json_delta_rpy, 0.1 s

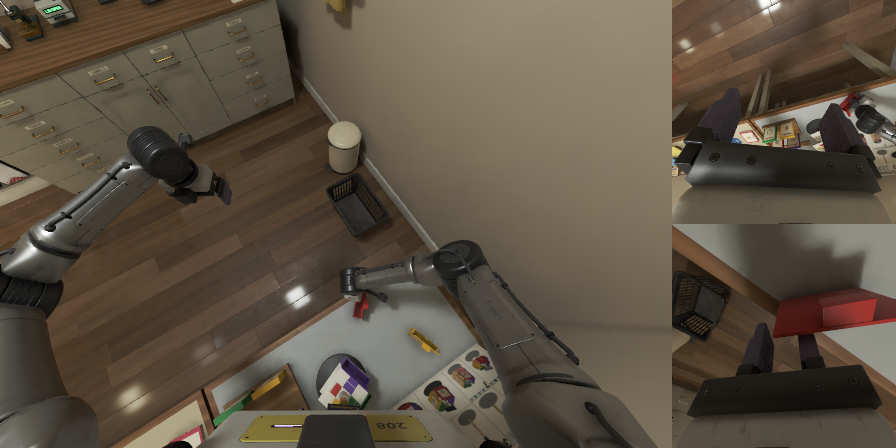R 301 -83 57, -5 -21 -98, -97 23 0, 30. L 494 325 443, 0 0 -100, 0 -100 0, 94. Base. Camera 215 0 984, 35 0 -94, 0 -100 0

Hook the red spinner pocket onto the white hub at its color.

{"right": {"position": {"x": -0.3, "y": -0.5, "z": -1.9}}}
